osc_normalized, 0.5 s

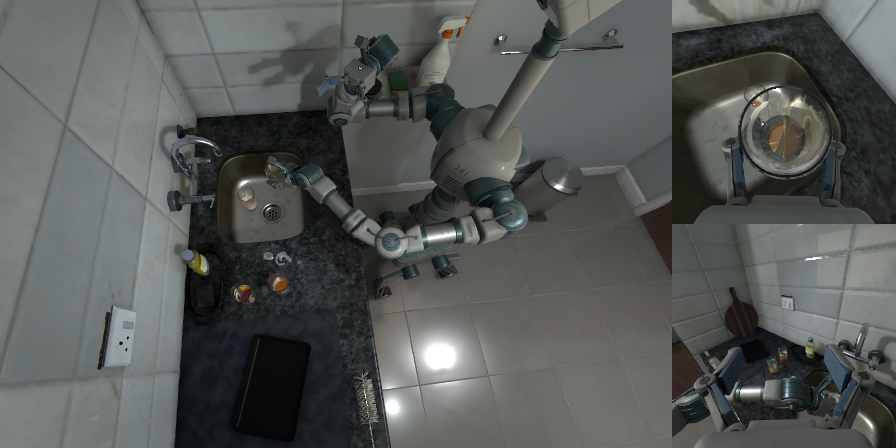R 469 -129 485, 83 55 -7, 55 -83 -5, 96. L 653 -210 106, 46 -60 -65, -67 -72 18, 64. Camera 664 432 1099, -15 -36 -92, -95 30 4

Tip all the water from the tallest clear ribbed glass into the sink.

[0.000, 0.000, 0.000, 0.000, 0.000, 0.000, -1.00, 0.001, -0.069, -0.006, -0.295, 0.305, 0.346, -0.13]
